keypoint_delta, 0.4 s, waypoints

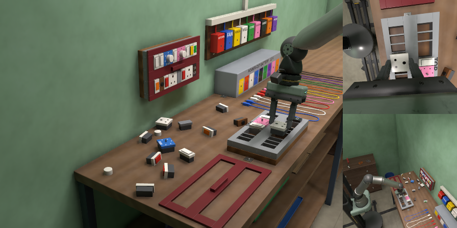R 332 462 1022, -11 98 -14, -80 0 60, 45. Base. Camera 546, 0 39 92, 100 1 0

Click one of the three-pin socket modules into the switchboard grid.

R502504500492499506507499494 B500501500
